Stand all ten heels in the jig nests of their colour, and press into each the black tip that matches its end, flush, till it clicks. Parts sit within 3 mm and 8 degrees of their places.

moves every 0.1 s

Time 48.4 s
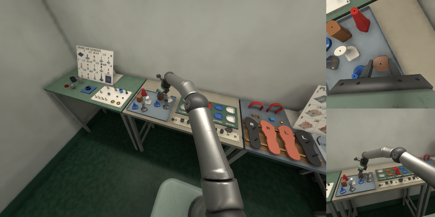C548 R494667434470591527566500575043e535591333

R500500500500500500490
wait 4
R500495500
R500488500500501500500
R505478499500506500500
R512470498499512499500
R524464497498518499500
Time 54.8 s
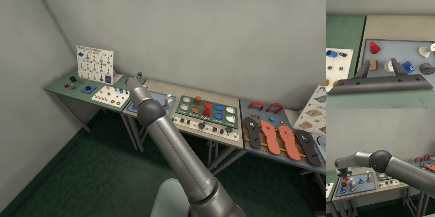C548 R459652426512581557598500480063e489581313

R472509501502499500500
R487505500
hold
R500500501
hold
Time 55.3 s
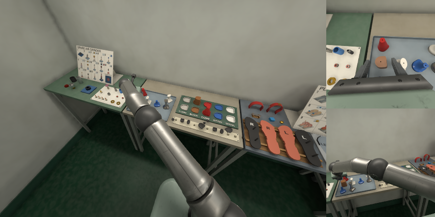C548 R451654426511580559598500481063e486588313

hold
R501509502500499499500
R501518504
R501522506
R501519506
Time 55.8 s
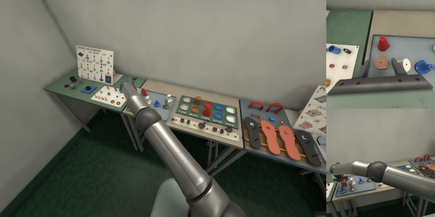C548 R452661428512580559598499481063e486594315

R501517504
R500514503
R500507502
R501503501500500500460
R500499500500499500460
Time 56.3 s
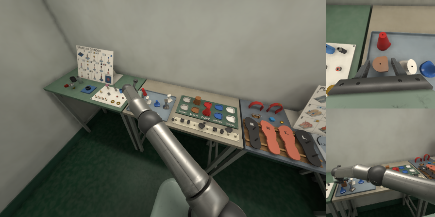C548 R452667429512580559598500481048e487599317

R500499500500499500460
R500499500500500500490
R500500500500500500490
R500500500500500500490
hold
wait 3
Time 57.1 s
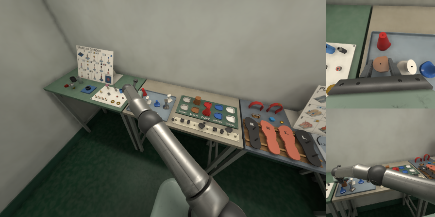C548 R452667429511580559598499482043e487599317

R500494500
R500488500
R505478498500501500500
R512470497
R522460494500502500500
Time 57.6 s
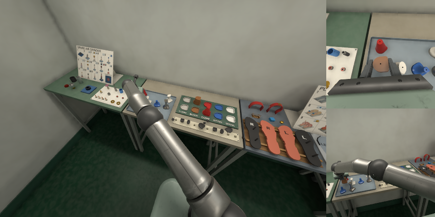C548 R456655428512580559598500481043e488591315

R533459491500503500500
R544466488500503500500
R551477487
R555489486500502500500
R557497485500503500500
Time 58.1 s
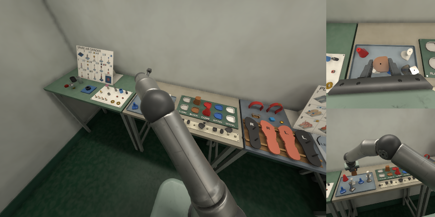C548 R482642421514580559597500477043e495563306

R558502485499503500500
R559503486
R558504486500502499500
R557504485500503499500
R556504485
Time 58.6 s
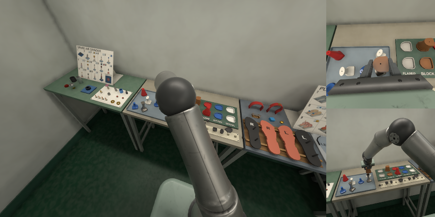C548 R514644413517580558596499472043e507550302

R557504486500502500500
R557505486500503500500
R557505485
R557507485499502500500
R556510486499503500500
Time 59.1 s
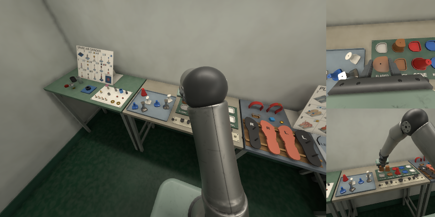C548 R546648404519580557595499468043e523543301

R552517487
R546522488500502500500
R532523492500502500500
R517521496
R507513498
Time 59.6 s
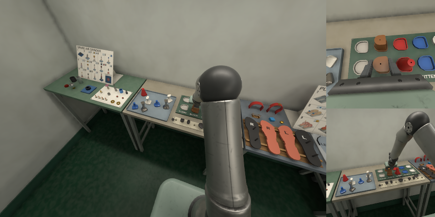C548 R564659399521580556594499466043e534545306

hold
hold
hold
R499507500501500500500
R499513499502499500500
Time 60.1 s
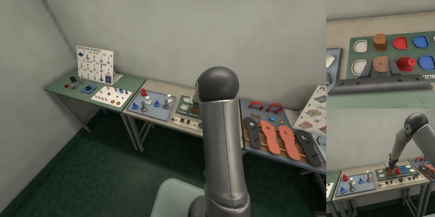C548 R564661399521580557594500466043e533547308

R499514500
R500511500
R500507500
hold
hold
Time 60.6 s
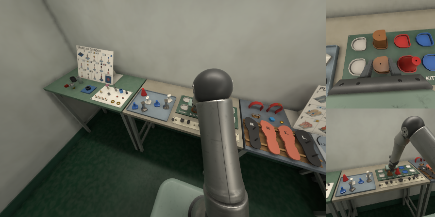C548 R564665399521579557594500466043e532549310

hold
R500501500500500500515
hold
hold
hold
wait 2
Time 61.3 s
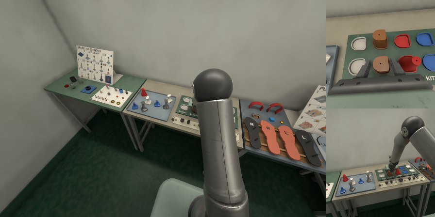C548 R564665399521579557594500466058e532550310

R500486500499498500500
R498471500497497500500
R491458499494493499500
R480454500491489498488
R467459500490486498500
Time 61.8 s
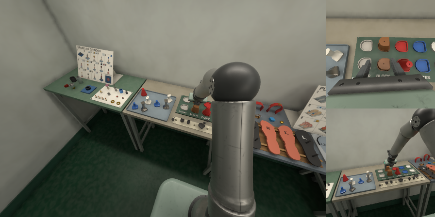C548 R559649399516584552597496477050e540540301

R453470500490485498500
R444484501490486499500
R440494502491487499500
R440501502492488500500
R439504501493488500500
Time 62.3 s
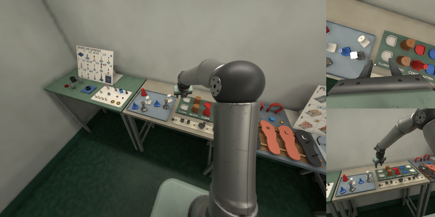C548 R529640400506592540600492504046e538540300

R439504501493488500500
R439504501493488500500
R440504501493489500500
R440504502493489500500
R440504502493488500500
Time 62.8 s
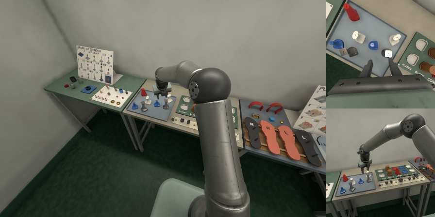C548 R496643401499596527596494527046e528549309

R441504501493488501500
R443506501493489501500
R447507501494489500500
R458509500495491500500
R473509500496493500500
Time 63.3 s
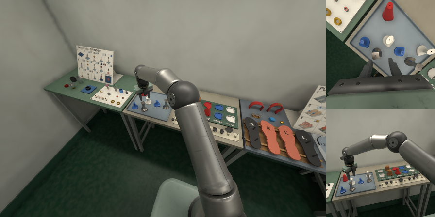C548 R467646402494599514588499547046e515565318

R488506500
R497502500
hold
hold
R500510501500500501500
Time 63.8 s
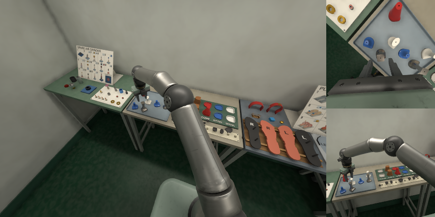C548 R463648402494599512587500549046e513569319

R499519501
R499523502
R499521502
R500518501
R500515500
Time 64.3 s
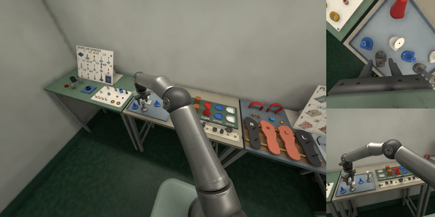C548 R463658403493599512587500549046e512573322

R500508500
R500503500500500500460
R500500500500500500460
R500500500500500500472
hold
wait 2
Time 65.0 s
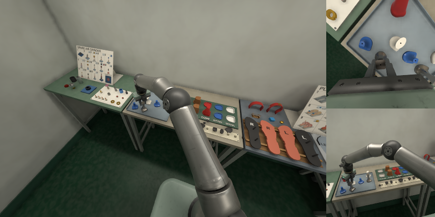C548 R463661403493599512587500549026e512574322

R499494500
R501488500500499500500
R510480501500496500500
R521474501500494500500
R534470502500491500500
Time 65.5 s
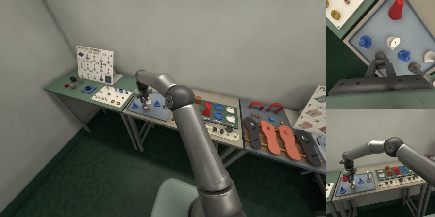C548 R467653403492599512584500554026e516569321

R543468502500488500500
R551472502499487500500
R555478502499487500500
R557485503500487500500
R557490503500488500500
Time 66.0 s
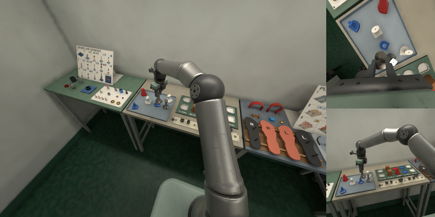C548 R495639404489599509569500573026e535557317

R558496503500488499500
R558501503500488499500
R558507503500487500500
R556514503499487500500
R551523502499487500500
